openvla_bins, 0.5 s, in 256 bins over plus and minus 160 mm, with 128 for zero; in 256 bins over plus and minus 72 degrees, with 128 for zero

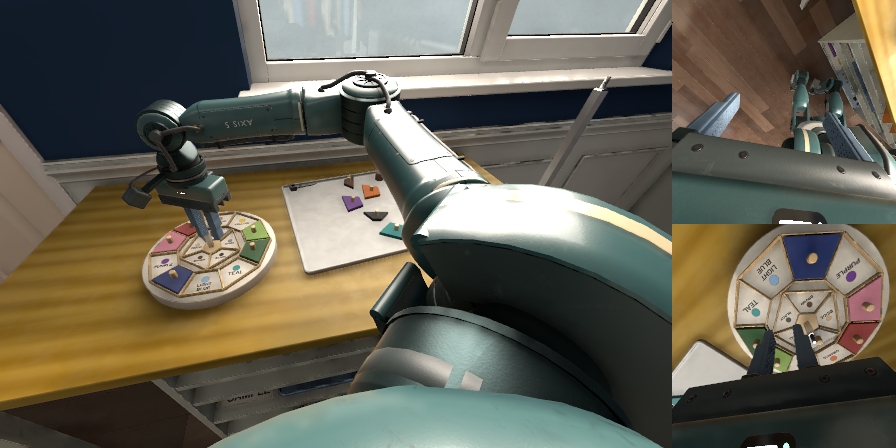R -252 15 516, -1 76 65, -97 -16 18, 24. L -386 133 -122, 0 77 64, 61 -51 60, 110. Base. Head -52 40. Camera 447, 0 -77 -64

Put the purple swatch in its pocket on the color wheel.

216 83 180 128 139 138 57 128 128 128 128 128 128 255 128 128 128 128 128
